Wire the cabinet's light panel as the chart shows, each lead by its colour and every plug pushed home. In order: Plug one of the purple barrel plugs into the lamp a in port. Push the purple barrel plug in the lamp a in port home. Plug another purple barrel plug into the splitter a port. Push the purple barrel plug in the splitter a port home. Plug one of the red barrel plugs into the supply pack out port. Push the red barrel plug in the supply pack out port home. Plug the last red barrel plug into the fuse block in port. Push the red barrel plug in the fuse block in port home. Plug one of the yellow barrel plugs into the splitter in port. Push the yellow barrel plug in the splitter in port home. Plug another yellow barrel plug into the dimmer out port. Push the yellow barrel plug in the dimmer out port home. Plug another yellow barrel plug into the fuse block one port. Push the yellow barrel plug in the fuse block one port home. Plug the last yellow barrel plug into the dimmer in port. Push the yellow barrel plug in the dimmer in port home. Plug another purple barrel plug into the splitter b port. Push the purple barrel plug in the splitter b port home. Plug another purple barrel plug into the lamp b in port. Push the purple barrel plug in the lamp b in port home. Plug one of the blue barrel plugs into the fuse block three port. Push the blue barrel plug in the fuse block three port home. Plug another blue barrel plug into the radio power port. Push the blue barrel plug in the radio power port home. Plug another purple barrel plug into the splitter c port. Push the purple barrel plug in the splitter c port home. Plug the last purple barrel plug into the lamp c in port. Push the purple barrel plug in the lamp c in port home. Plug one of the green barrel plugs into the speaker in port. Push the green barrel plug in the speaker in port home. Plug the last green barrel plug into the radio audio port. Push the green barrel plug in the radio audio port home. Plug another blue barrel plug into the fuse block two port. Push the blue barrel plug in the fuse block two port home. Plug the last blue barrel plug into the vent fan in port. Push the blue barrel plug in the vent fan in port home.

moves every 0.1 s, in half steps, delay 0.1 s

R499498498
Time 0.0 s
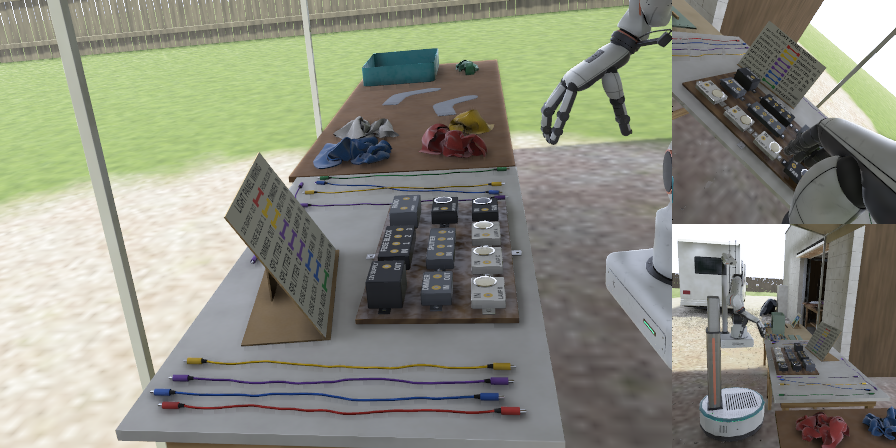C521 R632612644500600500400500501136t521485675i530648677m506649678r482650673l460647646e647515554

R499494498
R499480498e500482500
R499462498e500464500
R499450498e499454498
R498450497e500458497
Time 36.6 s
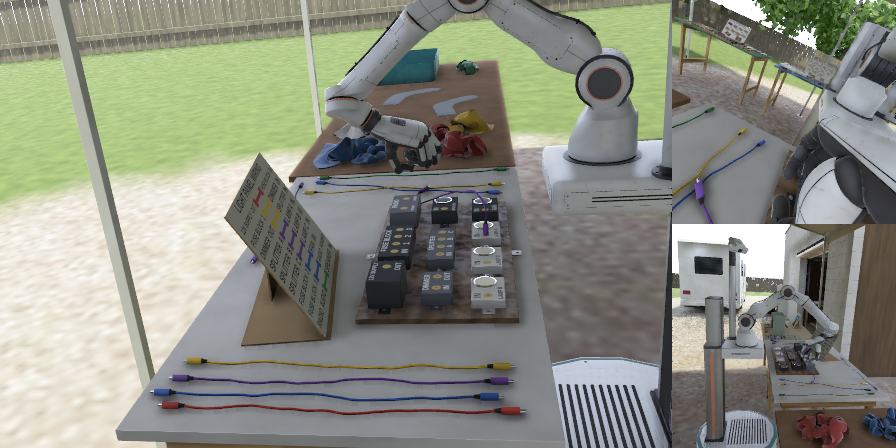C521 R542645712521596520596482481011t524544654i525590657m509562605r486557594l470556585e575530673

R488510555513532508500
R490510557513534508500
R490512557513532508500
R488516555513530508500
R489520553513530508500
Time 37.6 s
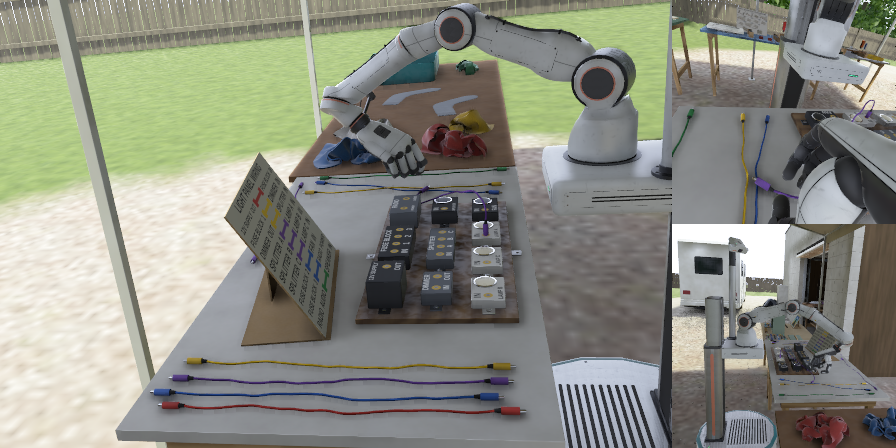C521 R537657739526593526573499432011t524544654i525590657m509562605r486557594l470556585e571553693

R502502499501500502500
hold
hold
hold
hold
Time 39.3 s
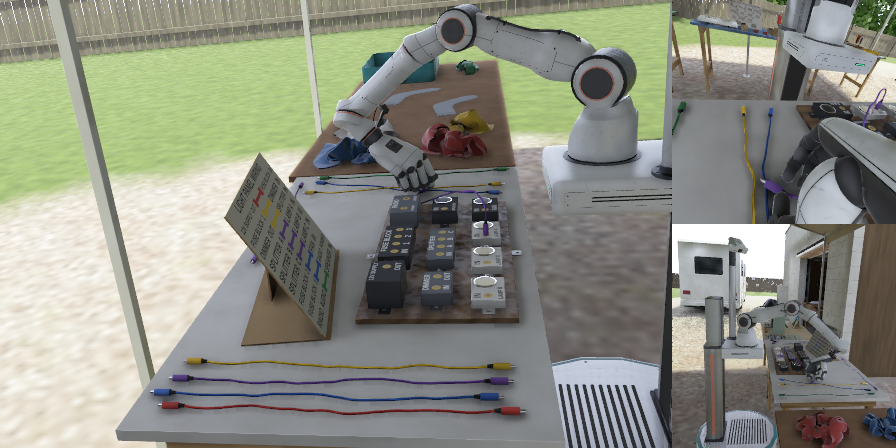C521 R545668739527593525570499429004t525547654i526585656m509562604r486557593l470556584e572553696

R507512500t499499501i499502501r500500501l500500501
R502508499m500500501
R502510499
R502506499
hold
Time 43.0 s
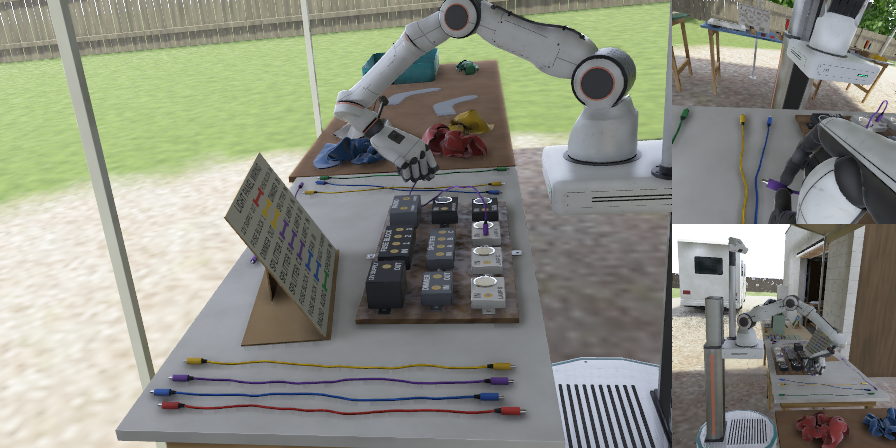C521 R545659735524594526576499435000t524552654i526580657m509564589r486561579l469559572e574544692

R502438459493466500500t501507497i501493496
R505438459493464500500t501509497i501492496
R504436458493464500500t501509496i501491495
R504438458494464499500
R504438458494464499500t502510496i502490495
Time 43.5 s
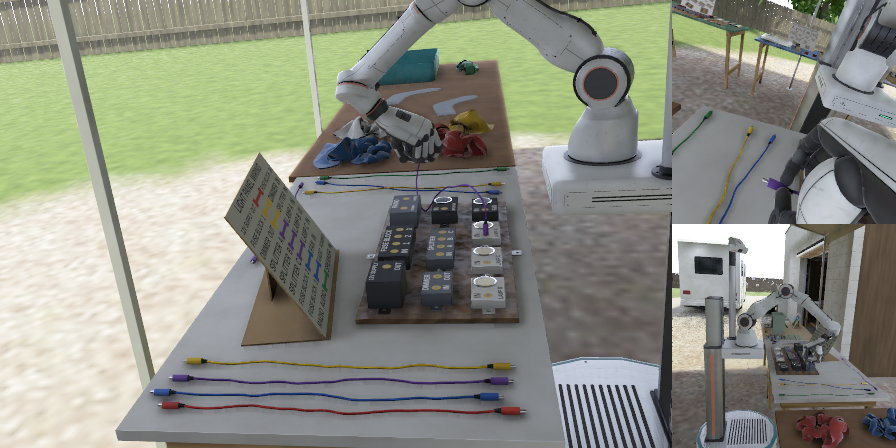C521 R545645725513596526592498462000t525553654i526579656m509564589r486561579l468559572e581526679

R505436459496464501500
R503436460496464501500
R503438460496464501500
R503442460496464501500
R503442460497464502500
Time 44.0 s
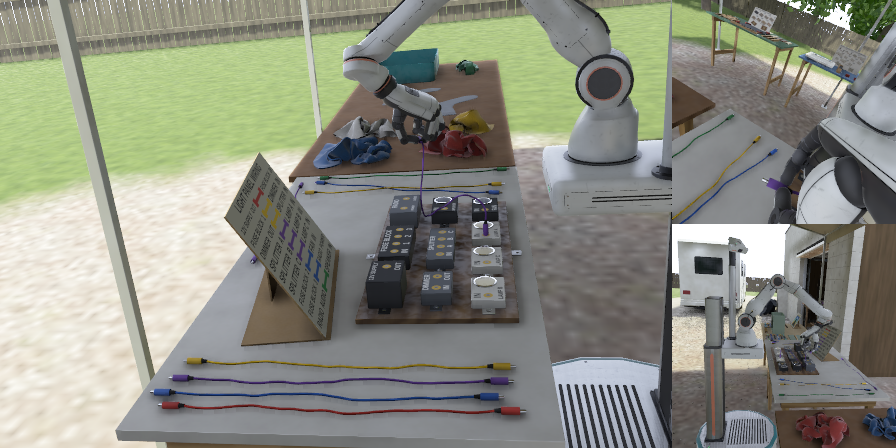C521 R545627713501597524600499499000t525553654i526579656m509564589r486561579l468559572e594511666

R503440460497464502500
R503442460498464501500
R503448460500464503500
R504450458500464503500
R504450455498464501500
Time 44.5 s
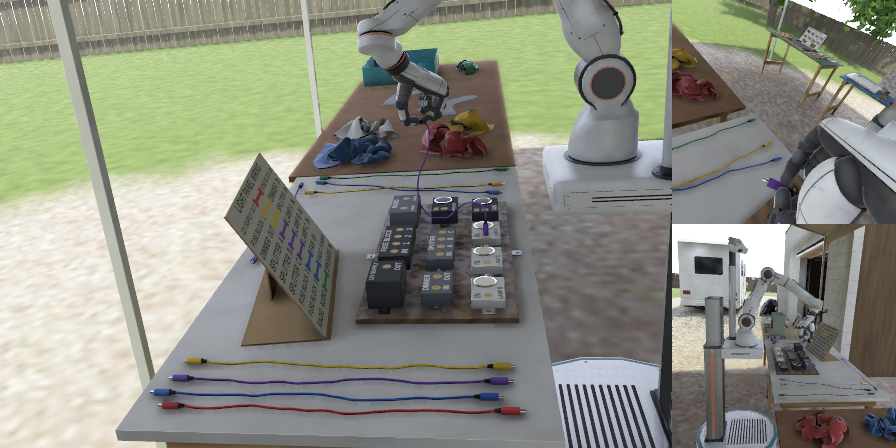C521 R545612702490597520594502534000t525553654i526579656m509564589r486561579l468559572e611501656

R503454453500464500500
R501458454501462502500
R503464453500462500500
R503466453500464500500
R503470453500464500500
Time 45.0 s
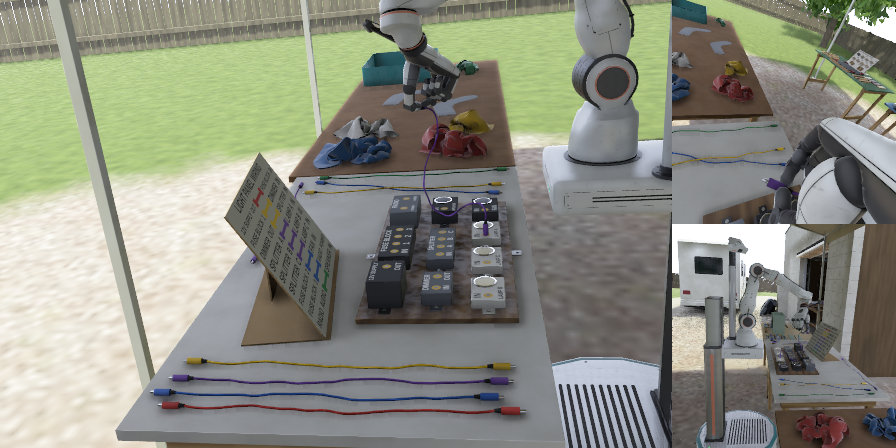C521 R545601691483597516578503563000t525553654i526579656m509564589r486561579l468559572e628496650

R502474452500464500500
R501476450502464499500
R501480450503464498500
R501484450502462496500
R499486448502462496500
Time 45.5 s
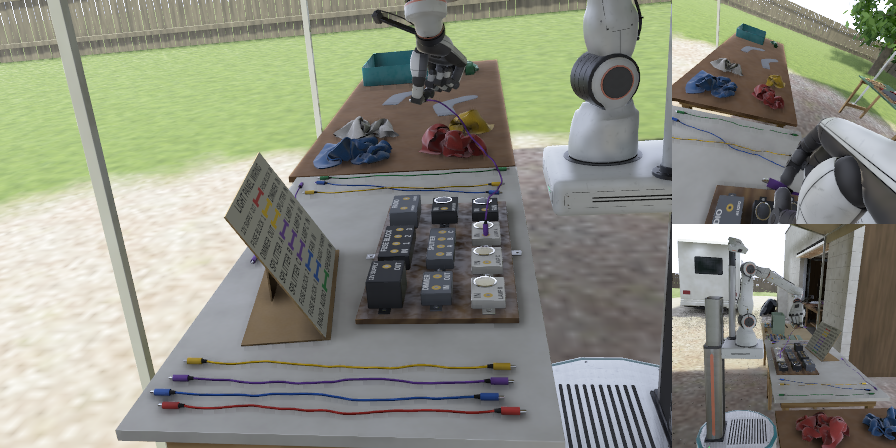C521 R545593675479597511549501587000t525553654i526579656m509564589r486561579l468559572e641494650

R499490448502464496500
R499492448502464496500
R501494450504464495500
R499496448504464492500
R499500448504464492500
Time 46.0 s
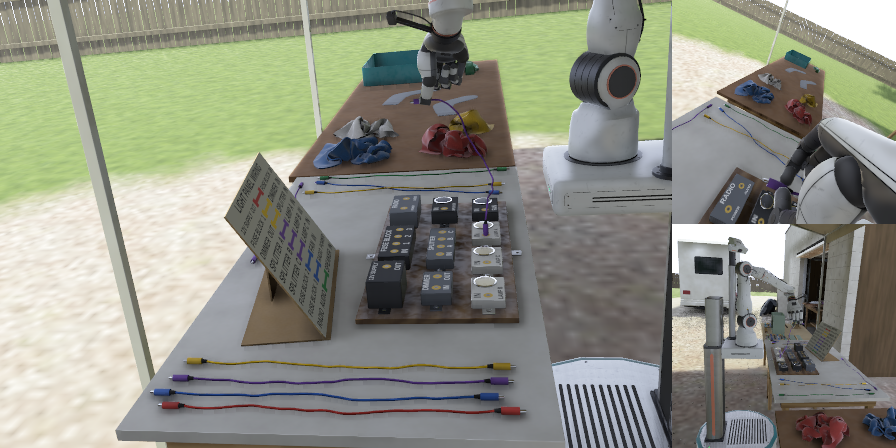C521 R544590661480598507515496599000t525553654i526579656m509564589r486561579l468559572e649495652

R499504448504466492500
R499508448506464491500
R499512451507466490500
R497518452509466489500
R499524454509468486500
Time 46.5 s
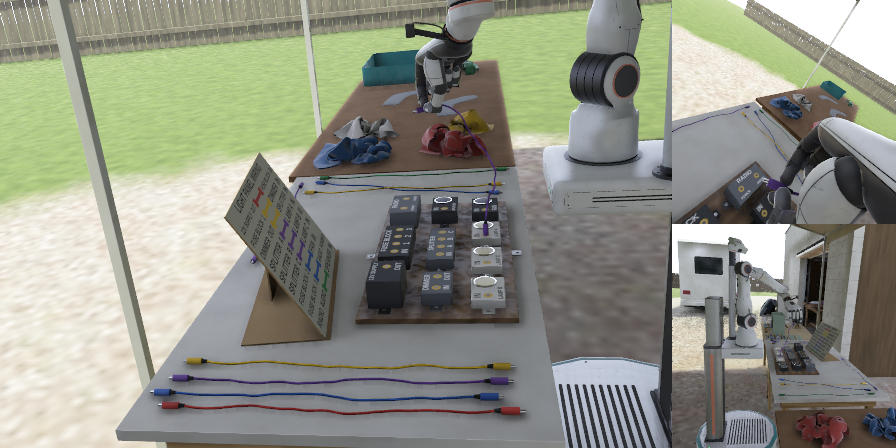C521 R544592647487599509481489598000t525553654i526579656m509564589r486561579l468559572e649495653

R499528458511468485500t501508497i502491496
R498532460513470483500t501509496i502490495
R498538464513470483500
R498542467513472483500t501506497i501493496
R500544470514472482500t501507497i501492496
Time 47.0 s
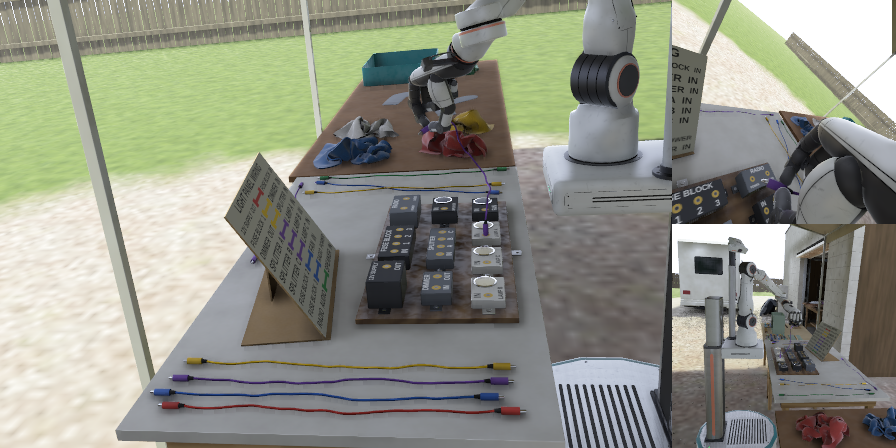C521 R544600635498598519452482586000t525553654i527579656m509564589r486561579l468559572e641494649

R498546474516474481500t501508496i501491495
R499548478516474478500t501510496i501490495
R500550480515474479500t501508497i501492496
R500552483516476481500t502509496i502491495
R501554484517476480500i502490495
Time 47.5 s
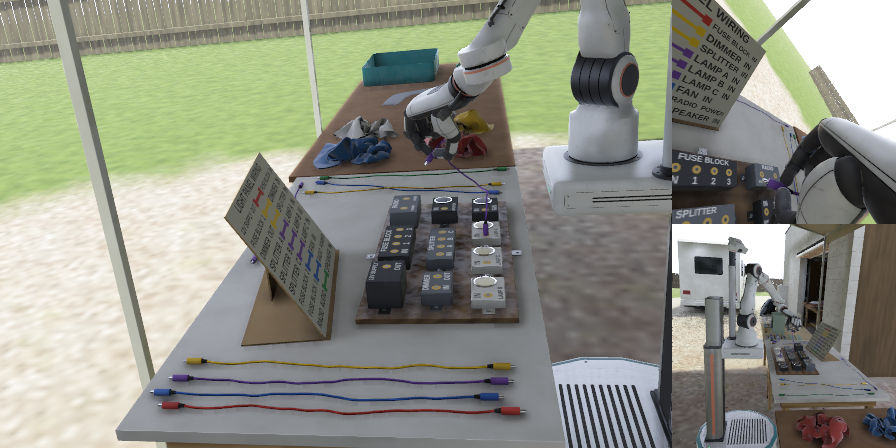C521 R544612629509593534430482569000t525553654i526579656m509564589r486561579l468559572e629496639

R499554486516476478500
R501554487516476478500
R502556486517476480500
R501556484517476480500
R501556487515476479500
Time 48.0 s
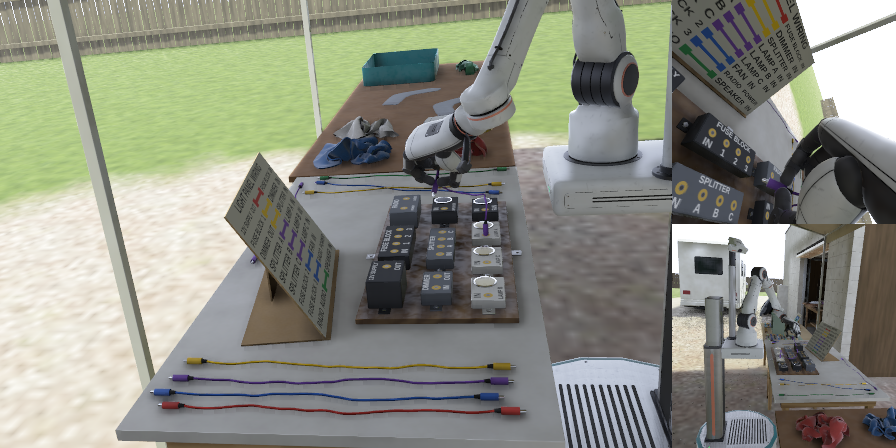C521 R544628625518581555412489546000t525553654i526579657m509564589r486561579l468559572e616502626

R503560490515476479500
R504560495513482483500
R502560499509488489500
R504556505504492495500
R505548506499496498500
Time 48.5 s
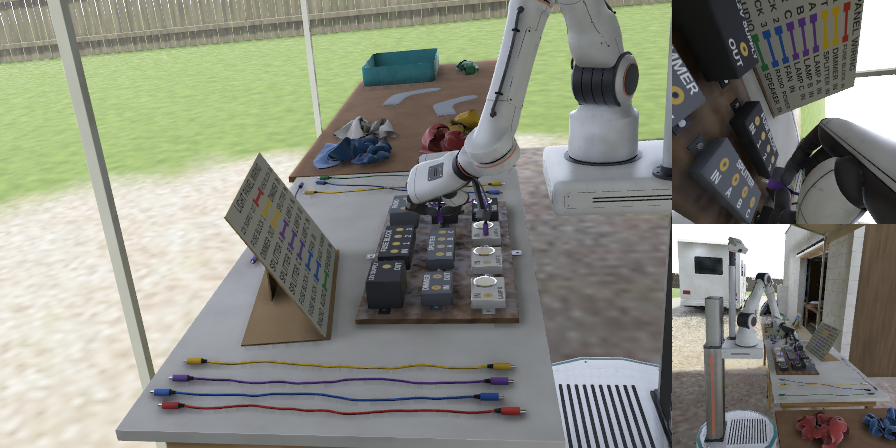C521 R545644623521569570404500529000t525553654i526579656m509564589r486561579l468559572e606511614

R505536506
R503522508
R504510505
Rt500506497i501493496
R501498502t500504499i500496498
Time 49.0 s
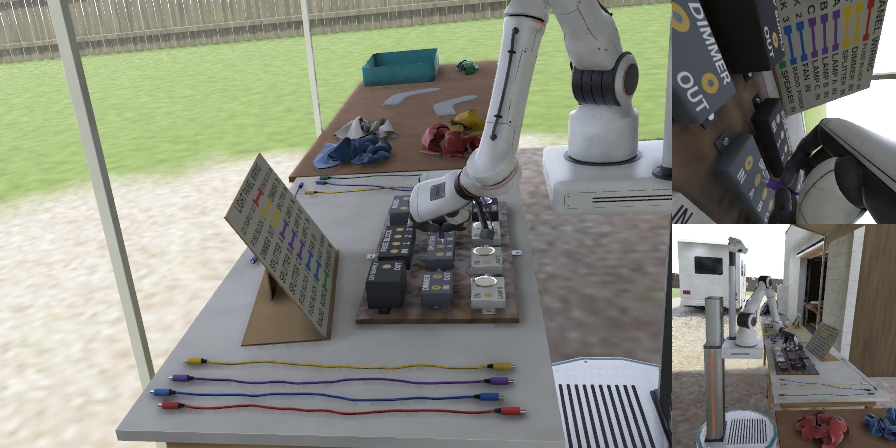C521 R545653625520569570404501527000t525553654i526579657m509564589r486561579l468559572e602515610

Ri501496498
hold
hold
hold
R502498503
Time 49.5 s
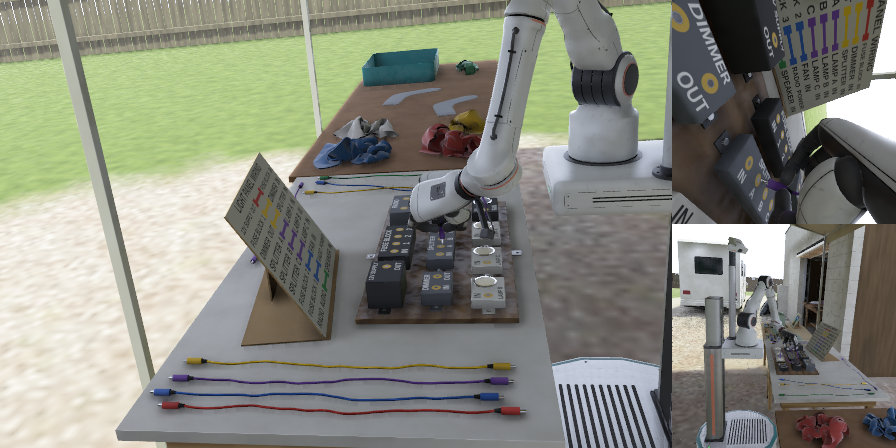C521 R545653625520569570404501527000t525552655i526579657m509564589r486561579l468559572e602515610

hold
hold
hold
R500506507
R498514511
R498514514
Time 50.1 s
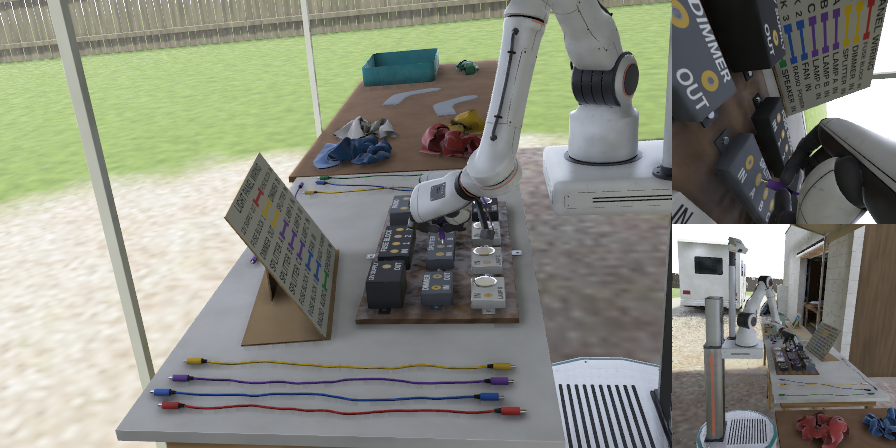C521 R545654626520569570404501527000t525552655i526579657m509564589r486561579l468559572e601515610

R497508512
R498506511
R499508508503500500500
R499504498510500497500t501505498
R498498484519500496500
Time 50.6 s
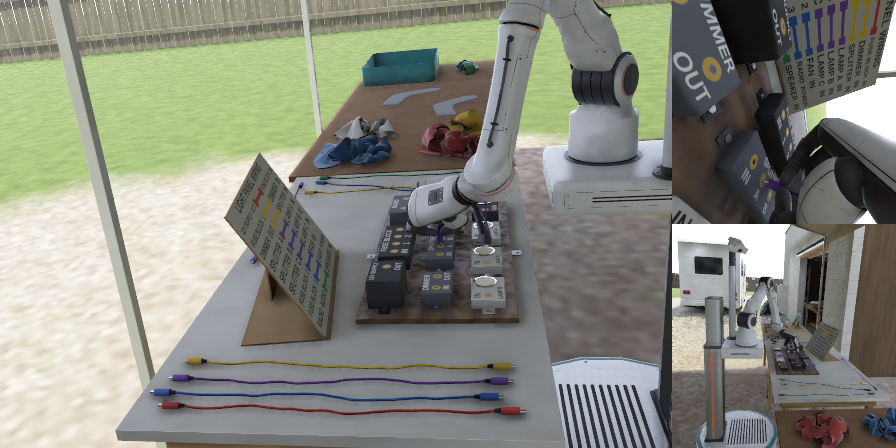C521 R544656628520567571404500527000t524553655i526579657m509564589r486561579l468559572e599517610

R500496476524500495500t502506497i501494497
R501500477522500493500t502507497i501493496
R501502487512500496500t502508496i501492495
R500504497i501491495
Rt503510495
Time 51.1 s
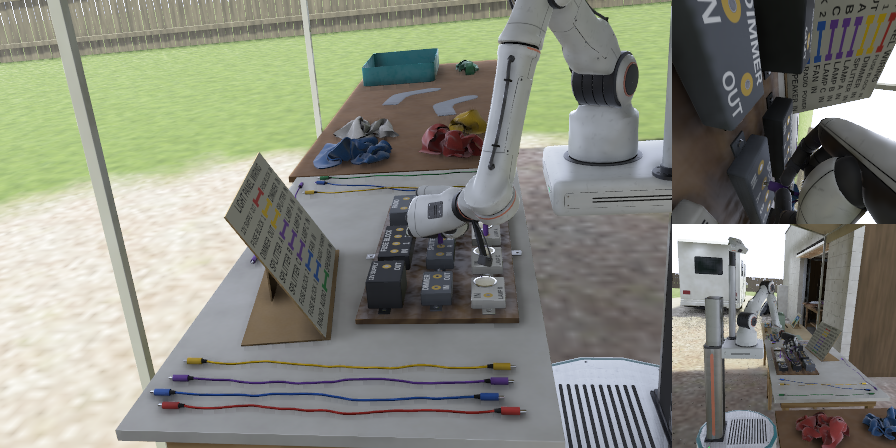C521 R544655624523555580404500528000t524553654i526579657m509564589r486561579l468559572e596525602

Ri502490495
hold
hold
R500502497
R501504494
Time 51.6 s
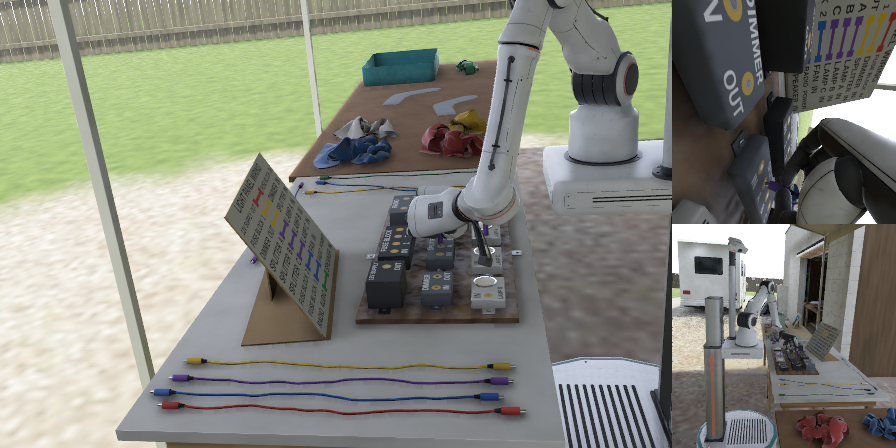C521 R544656624523555580404500528000t524553654i526579657m509564589r486561579l468559572e596525602

R499508496
R500510497
hold
hold
hold
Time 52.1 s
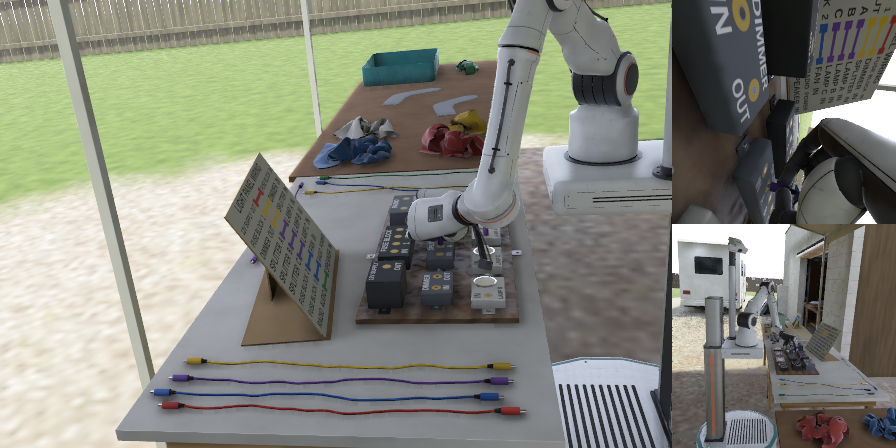C521 R544657623523555580404500528000t524553654i526579657m509564589r486561579l468559572e595526601

R502502503
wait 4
Rt503509496i502491495
R501500502t501503499i501497499
Rt500499500i500501500
Rt500498500
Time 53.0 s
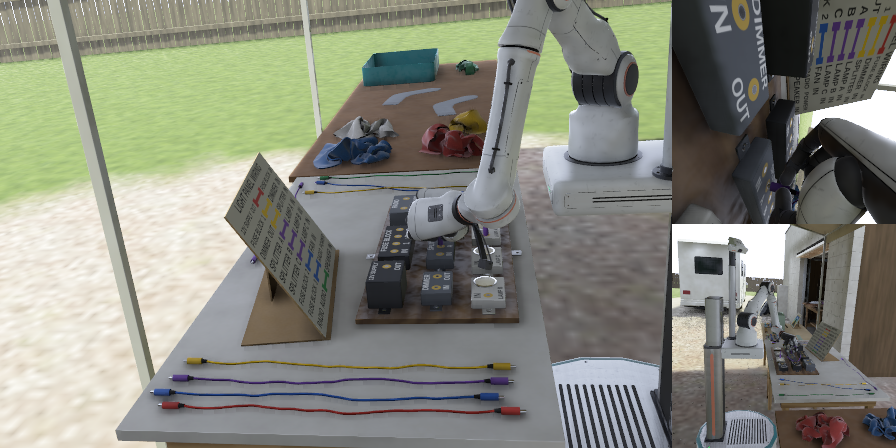C521 R544657623523555580404500528000t524553654i526579657m509564589r486561579l468559572e595526601

Rt500497500i499502500
Rt500497500i499503500
Rt500496500i499506500m500499504r500499502l500499502
Rm500499508r500497508l502496504
Ri500503500m500499508r500498506l501499506
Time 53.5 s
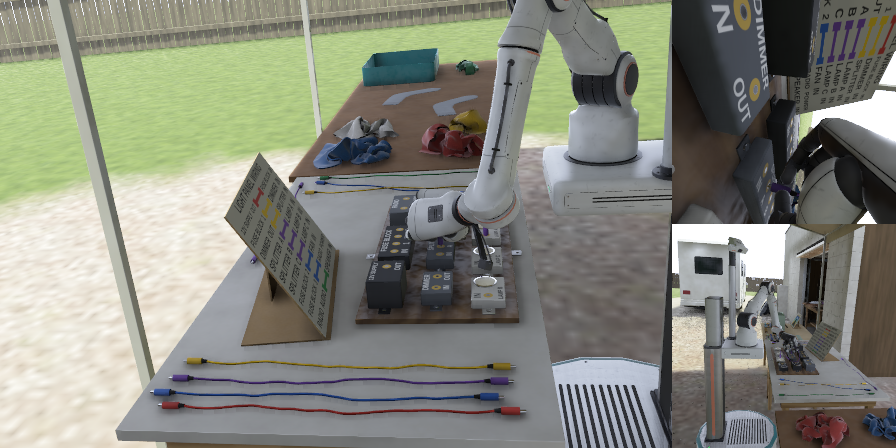C521 R544657623523555580404500527002t524550654i526582657m509564589r486561579l468559572e595526601

Rm500500509r500496506l502497506
R502498503m500500504r500499507l501499508
R504498509m500500503
R505496514m500500503r500501505
R503496510l500500502
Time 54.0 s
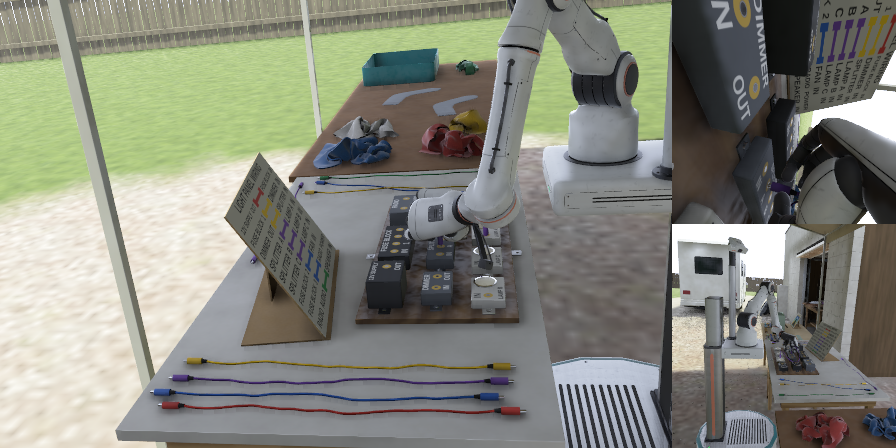C521 R544657624523555580404500527006t524547654i525586657m509563600r486557591l470555583e595526601

Rm500500503r500500502
Rm500500502
Rt500503500i500497499m500499502
Rt500505500i500495499
Ri500495500
Rt500503500i500495500
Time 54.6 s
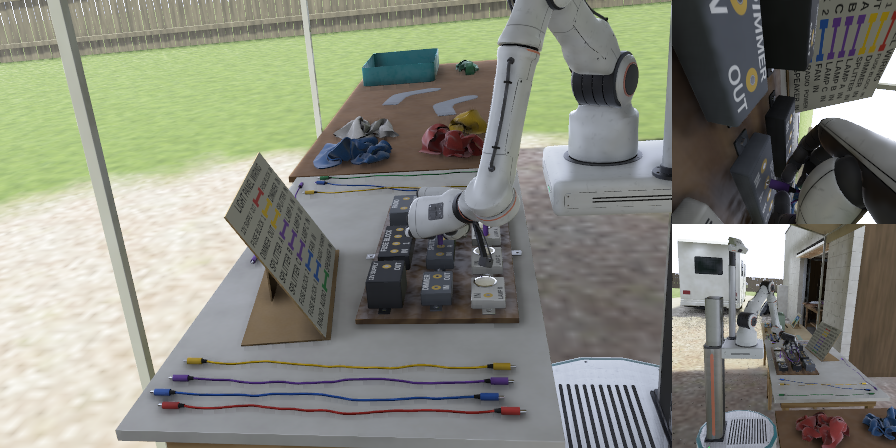C521 R544656625523555580404500527002t524550654i525584656m509562605r486557594l470555585e595525602

Rt500498500i500499500
Rt501505497i501494496m500500498r500500498l500501498
Rt502512494i503489493m500500495r500500496l501500496
Rt502517492i503485491r500500496l501501496
Rt502515493m500500495r500500496l501501496
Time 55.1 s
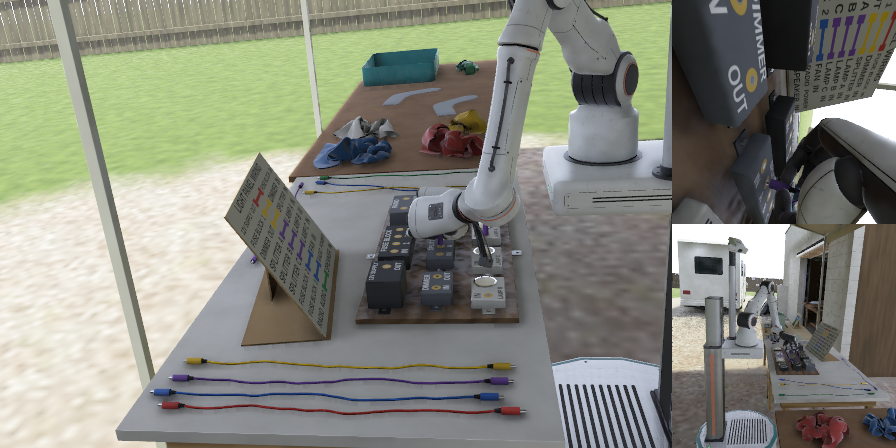C521 R544656625523555580404500527000t525552653i526580655m509562603r486557592l470556583e595525601

Rt502515493i502485492m500500496r500500496l501501496
Rm500500496r500500496
Rm500500496r500501496l500501497
Rm500500496r500501496l500501497
Rm500500496r500501496l500501497
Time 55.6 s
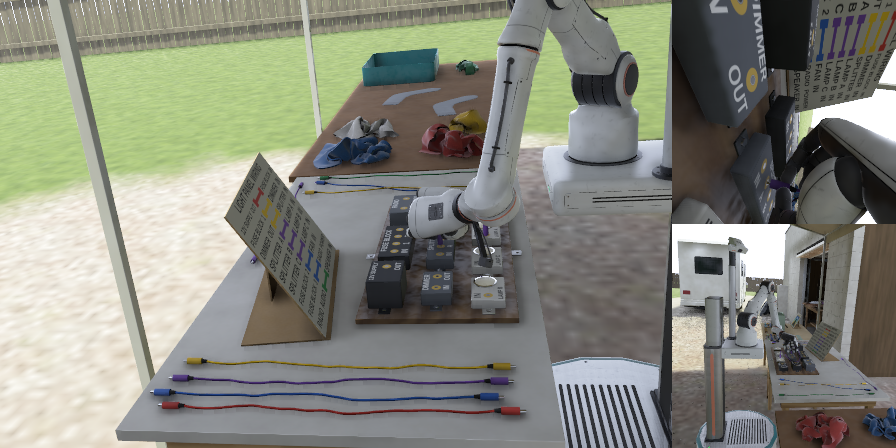C521 R544656625523555580404500527000t524553653i526580655m509562596r486557586l470557578e595525601

R503500500m500500496r499501496l500501497
R505502496
R505504496m500502498r499502498l500501498
R504506499
R505510504502500499500
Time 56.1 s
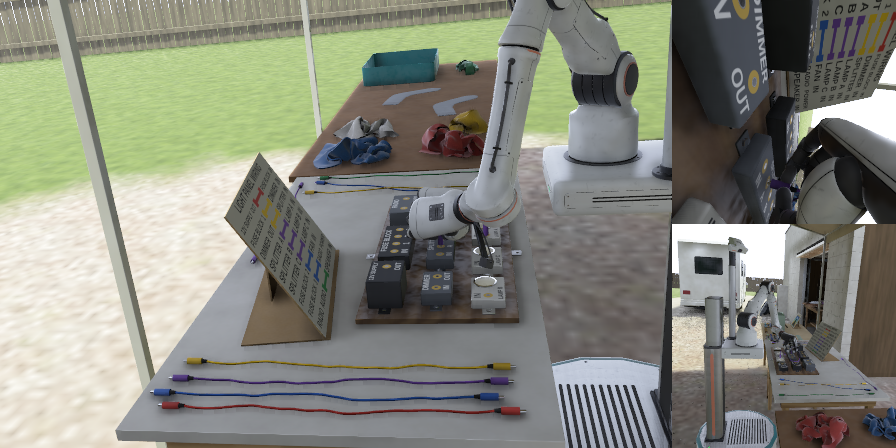C521 R545657624523555580404500528000t524554653i526580655m509562590r486559581l469559573e595526601

R505512504m500501499r500502499
R505514504
R505516504
hold
hold
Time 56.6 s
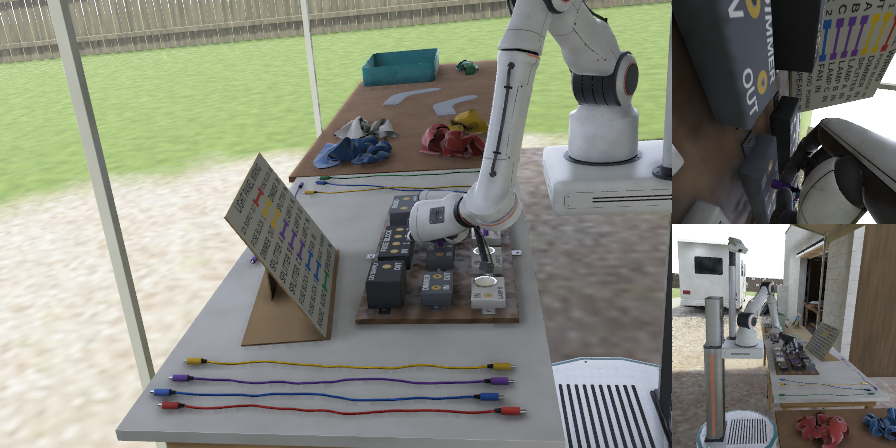C521 R545658625523554581404500528000t523554653i526580655m509564589r486561580l469559572e595527600

R504506502
R501504502
R501500502
R501498502t502511495i502488495
Rt501504498i501496498
Rt499500500i500501500
